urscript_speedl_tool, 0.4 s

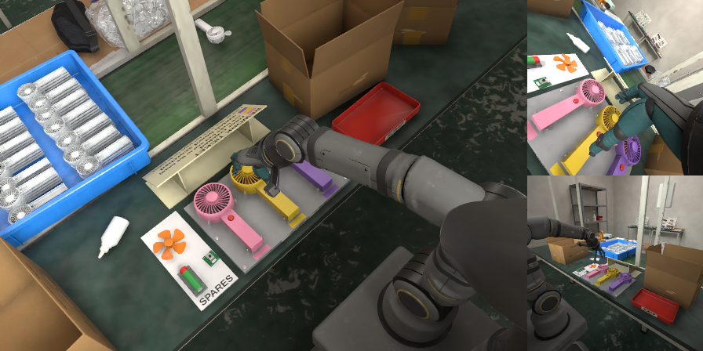R -94 763 507, 0 100 0, -83 0 56, 81, tips 13 -10 103, 18 89 104, 3 90 105. Base. Camera 922, -8 83 56, 100 10 0

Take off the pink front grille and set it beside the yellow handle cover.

speedl(in_tool([0.001, 0.000, 0.046, 0.00, 0.00, 0.00]), a=5)
rq_move(0)
set_thumb([0.000, 0.000, 0.000])
set_index([0.000, 0.000, 0.000])
set_middle([0.000, 0.000, 0.000])
set_base([0.000, 0.000, 0.000])
